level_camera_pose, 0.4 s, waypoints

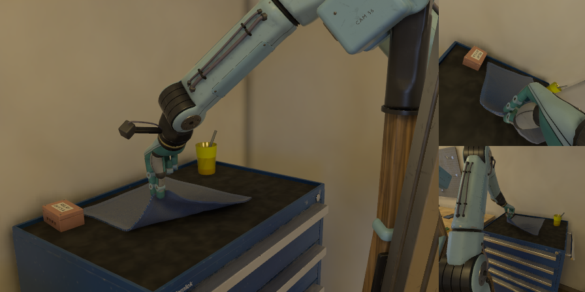R -140 352 942, -1 100 3, -46 -3 89, 0, tips 15 37 126, 24 49 125, 5 49 125, -10 41 57, -21 41 52. Camera 449, 0 26 97, 100 1 0
R465588485499600503454497589000t500500500i500500500m500500500r500500500l500500500

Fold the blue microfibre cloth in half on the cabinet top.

R447579499498600502431497572000t504540480i493483492m499486491r499501498l500501499
